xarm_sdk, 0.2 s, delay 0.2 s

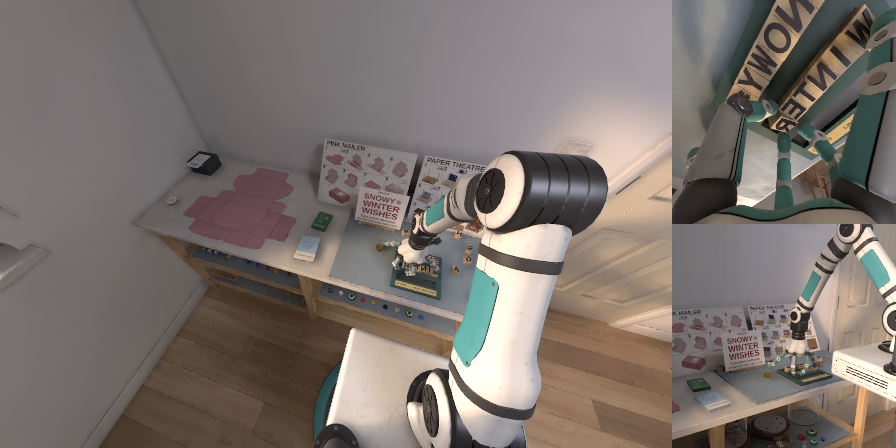R 500 74 39, 0 0 -100, -96 29 0, 36, tips 0 -26 147, 111 -36 130, 15 21 147, -15 21 147, -112 -36 130. Base. Camera 14 210 828, 59 19 -78, 30 -95 0
arm.set_servo_cartesian([500.1, 73.8, 39.2, 179.8, 0.1, -107.2])
arm.set_gripper_position(194)
arm.move_thumb(0.0, -25.8, 146.9)
arm.move_index(111.3, -36.1, 130.1)
arm.move_middle(15.3, 21.0, 147.1)
arm.move_ring(-15.5, 21.4, 146.6)
arm.move_little(-111.7, -36.3, 130.2)
base.move(0.0, 0.0, 0.0)

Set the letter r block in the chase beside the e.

arm.set_servo_cartesian([503.5, 73.4, 39.2, 179.7, 0.0, -107.2])
arm.set_gripper_position(72)
arm.move_thumb(0.0, -22.2, 146.3)
arm.move_index(112.6, -36.5, 128.7)
arm.move_middle(13.0, 18.3, 146.9)
arm.move_ring(-12.7, 16.6, 146.9)
arm.move_little(-112.9, -36.5, 129.1)
